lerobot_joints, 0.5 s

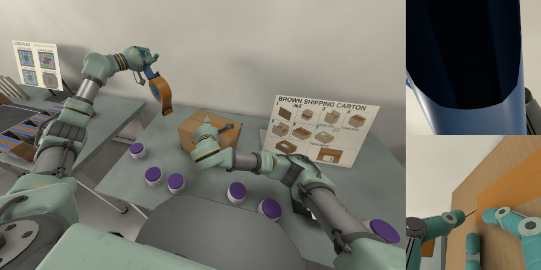R joints 64 3 -82 115 41 -124 -60, 533 114 200, 91 21 -36, -36 -8 -93, 26, tips 0 -20 147, 19 10 147, -19 10 147. L joints 64 51 -28 70 117 -49 -65, 724 394 408, 86 -51 -3, 30 55 -78, 28, tips 0 0 136, -36 22 70, 20 13 88. Torso joints 315. Base. Head 14 45. Camera 102 23 592, 68 17 -71, 25 -97 0
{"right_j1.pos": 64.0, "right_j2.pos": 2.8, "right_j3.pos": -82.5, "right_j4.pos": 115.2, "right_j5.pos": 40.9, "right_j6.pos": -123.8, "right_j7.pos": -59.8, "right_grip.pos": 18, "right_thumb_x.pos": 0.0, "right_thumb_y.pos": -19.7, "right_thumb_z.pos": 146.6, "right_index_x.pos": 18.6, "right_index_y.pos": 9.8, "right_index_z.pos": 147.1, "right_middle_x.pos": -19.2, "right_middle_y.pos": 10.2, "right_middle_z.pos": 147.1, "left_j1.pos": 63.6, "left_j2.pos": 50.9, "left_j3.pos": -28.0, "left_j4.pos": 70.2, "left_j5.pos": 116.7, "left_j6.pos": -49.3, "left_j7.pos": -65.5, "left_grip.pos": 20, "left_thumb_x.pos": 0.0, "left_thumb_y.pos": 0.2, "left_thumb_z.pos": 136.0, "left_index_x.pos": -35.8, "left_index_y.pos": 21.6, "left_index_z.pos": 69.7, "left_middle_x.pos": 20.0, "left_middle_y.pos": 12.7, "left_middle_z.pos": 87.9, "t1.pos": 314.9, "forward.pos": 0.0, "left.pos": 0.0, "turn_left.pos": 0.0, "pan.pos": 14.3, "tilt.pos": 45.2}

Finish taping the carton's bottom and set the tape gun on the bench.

{"right_j1.pos": 63.8, "right_j2.pos": 3.0, "right_j3.pos": -83.6, "right_j4.pos": 114.6, "right_j5.pos": 40.2, "right_j6.pos": -122.7, "right_j7.pos": -59.7, "right_grip.pos": 22, "right_thumb_x.pos": 0.0, "right_thumb_y.pos": -19.7, "right_thumb_z.pos": 146.6, "right_index_x.pos": 15.9, "right_index_y.pos": 21.7, "right_index_z.pos": 147.3, "right_middle_x.pos": -12.6, "right_middle_y.pos": 20.9, "right_middle_z.pos": 146.2, "left_j1.pos": 66.3, "left_j2.pos": 50.9, "left_j3.pos": -29.1, "left_j4.pos": 68.8, "left_j5.pos": 116.2, "left_j6.pos": -51.8, "left_j7.pos": -64.7, "left_grip.pos": 9, "left_thumb_x.pos": 0.0, "left_thumb_y.pos": 0.3, "left_thumb_z.pos": 135.9, "left_index_x.pos": 17.2, "left_index_y.pos": -7.4, "left_index_z.pos": 11.7, "left_middle_x.pos": -16.5, "left_middle_y.pos": -19.1, "left_middle_z.pos": 28.4, "t1.pos": 314.6, "forward.pos": 0.0, "left.pos": 0.1, "turn_left.pos": 0.0, "pan.pos": 14.2, "tilt.pos": 45.2}
